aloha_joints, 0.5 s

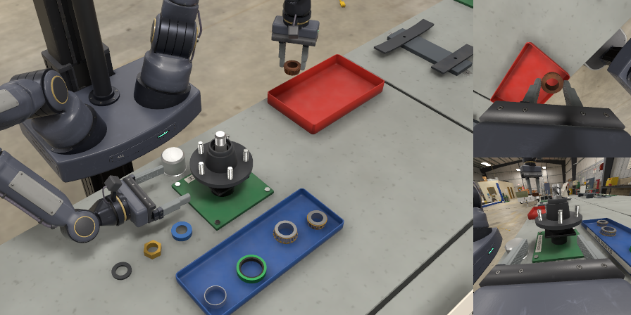R joints 42 49 31 107 46 58 39, 437 -84 87, 5 99 -11, 100 -5 0, 100. L joints -33 3 -50 103 -18 70 113, 361 367 174, 0 -1 -100, -82 -57 0, 45. Torso joints 494. Base. Camera 1170 -499 994, -55 45 -70, 64 76 -1
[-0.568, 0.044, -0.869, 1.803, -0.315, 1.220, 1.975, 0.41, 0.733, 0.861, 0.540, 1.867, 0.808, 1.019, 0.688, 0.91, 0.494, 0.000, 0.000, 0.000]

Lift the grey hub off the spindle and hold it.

[-0.301, 0.277, -0.947, 1.931, -0.077, 0.846, 1.552, 0.31, 0.671, 1.093, 0.677, 1.924, 1.074, 0.722, 0.418, 0.91, 0.494, 0.000, 0.000, 0.000]
